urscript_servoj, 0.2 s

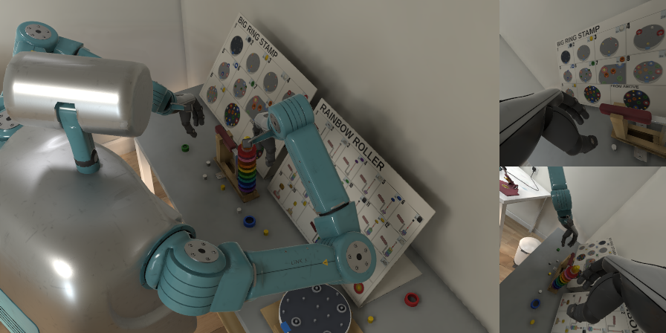R joints 70 28 -42 117 69 -94 15, 451 -70 1085, 1 0 -100, 57 82 1, 40, tips 15 19 124, 24 74 125, 6 74 126. L joints 101 55 -115 119 38 -64 119, 521 233 931, 15 -27 -95, -87 -49 0, 32, tips 15 -23 124, 24 -71 125, 6 -70 125. Torso joints 311. Base. Camera -254 -628 1975, 53 45 -72, 66 -75 1
servoj([1.2235, 0.4937, -0.7360, 2.0384, 1.1982, -1.6425, 0.2643]) # right
rq_move(149) # right
set_thumb([0.015, 0.019, 0.124]) # right
set_index([0.024, 0.074, 0.125]) # right
set_middle([0.006, 0.074, 0.126]) # right
servoj([1.7701, 0.9514, -2.0134, 2.0766, 0.6590, -1.1083, 2.0786]) # left
rq_move(169) # left
set_thumb([0.015, -0.023, 0.124]) # left
set_index([0.024, -0.071, 0.125]) # left
set_middle([0.006, -0.070, 0.125]) # left
set_torso([0.311])
set_base([0.000, 0.000, 0.0000])

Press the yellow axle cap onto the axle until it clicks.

servoj([1.2235, 0.4984, -0.7327, 2.0422, 1.2066, -1.6479, 0.2657]) # right
servoj([1.7703, 0.9509, -2.0134, 2.0768, 0.6590, -1.1094, 2.0787]) # left
set_base([0.000, 0.000, 0.0001])
